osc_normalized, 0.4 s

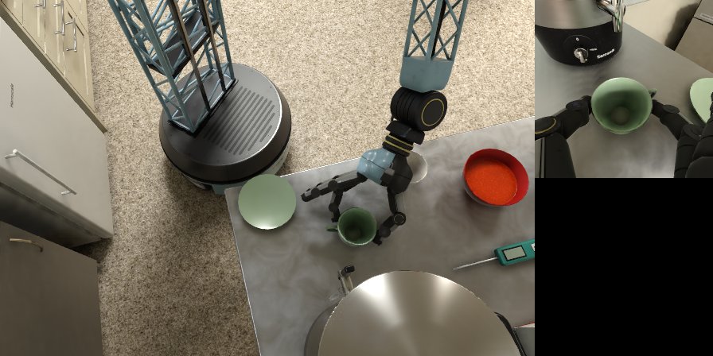R 719 -371 916, 2 -83 -56, -100 -4 1, 77, tips 0 -55 176, 30 123 158, 0 45 178, -30 123 158. Camera 697 -660 1749, -23 31 -92, 85 52 -4

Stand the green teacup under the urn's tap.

[-0.002, -0.015, 0.061, 0.003, -0.007, 0.014, 0.24, 0.000, 0.086, -0.012, 0.000, -0.053, 0.041, 0.000, -0.090, -0.019, 0.000, -0.053, 0.041]
